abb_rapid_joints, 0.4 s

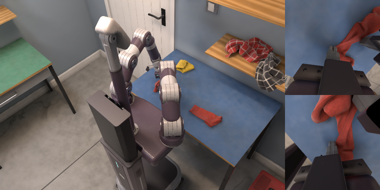R joints -46 36 43 69 4 31 -36, 357 131 773, 0 4 -100, 98 -19 -1, 0. L joints 12 36 24 100 41 23 -121, 444 214 795, 9 -25 -97, -94 -34 0, 2. Torso joints 655. Base. Camera -427 -601 2066, 41 51 -76, 71 -70 -9
T_ROB_R: MoveAbsJ [-46.1,35.8,42.5,69.2,3.9,30.9,-36.4], vmax, fine, tool0;
T_ROB_R: g_MoveTo 0.0;
T_ROB_L: MoveAbsJ [12.2,36.5,24.1,99.7,41.0,23.1,-120.6], vmax, fine, tool0;
T_ROB_L: g_MoveTo 2.0;
Set_torso [655.3];
Set_base [0.0,0.0,0.0];

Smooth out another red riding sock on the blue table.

T_ROB_R: MoveAbsJ [-45.4,36.8,42.2,68.2,3.6,30.8,-36.9], vmax, fine, tool0;
T_ROB_L: MoveAbsJ [12.2,36.6,24.0,99.6,40.8,23.0,-120.3], vmax, fine, tool0;
T_ROB_L: g_MoveTo 0.0;
